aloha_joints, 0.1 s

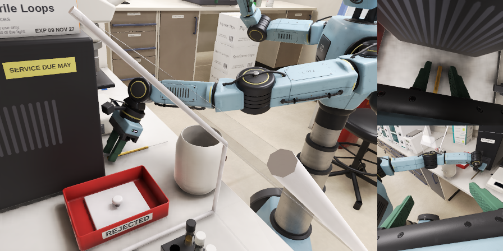R joints 77 26 -32 91 -66 89 -27, 433 -48 411, -12 88 -45, 99 14 0, 110. L joints 74 24 -71 28 -133 64 55, 686 431 18, 35 37 -86, 71 -71 -1, 35. Torso joints 320. Camera 356 1022 508, 16 -85 -50, -97 -22 8
[1.292, 0.412, -1.242, 0.491, -2.328, 1.118, 0.968, 0.31, 1.351, 0.446, -0.556, 1.589, -1.158, 1.546, -0.467, 1.00, 0.320]

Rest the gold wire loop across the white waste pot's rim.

[1.292, 0.412, -1.242, 0.491, -2.328, 1.118, 0.968, 0.00, 1.351, 0.446, -0.556, 1.589, -1.158, 1.546, -0.467, 1.00, 0.320]
